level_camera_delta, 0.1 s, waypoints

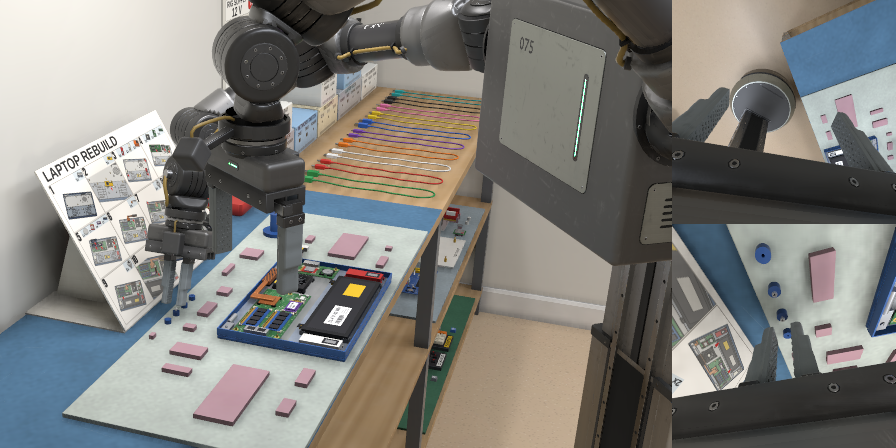R -245 723 1444, -10 94 -33, 96 0 -29, 16. L -68 395 881, 0 100 0, -62 0 79, 110. Base. Camera 766, 2 37 93, 100 -4 0

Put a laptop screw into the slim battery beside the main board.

R500504499500500500500 L500501500500501500500 B500500500
